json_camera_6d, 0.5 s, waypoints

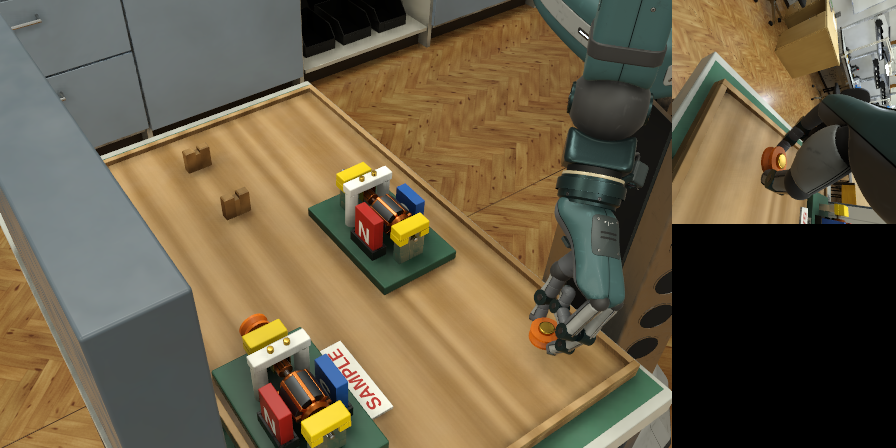R 221 109 760, -40 72 57, 19 67 -72, 14, tips 15 26 124, 15 67 125, 6 44 69. Base. Camera 665, -1 -73 -69
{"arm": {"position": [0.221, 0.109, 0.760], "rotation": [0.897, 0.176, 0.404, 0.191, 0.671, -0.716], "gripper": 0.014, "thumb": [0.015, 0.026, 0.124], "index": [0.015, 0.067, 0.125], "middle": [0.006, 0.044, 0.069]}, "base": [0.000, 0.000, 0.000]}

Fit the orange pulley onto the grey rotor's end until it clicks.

{"arm": {"position": [0.141, 0.025, 0.763], "rotation": [0.939, 0.331, 0.095, -0.161, 0.665, -0.730], "gripper": 0.000, "thumb": [0.016, 0.035, 0.122], "index": [0.016, 0.059, 0.123], "middle": [0.006, 0.044, 0.064]}, "base": [0.000, 0.000, 0.000]}
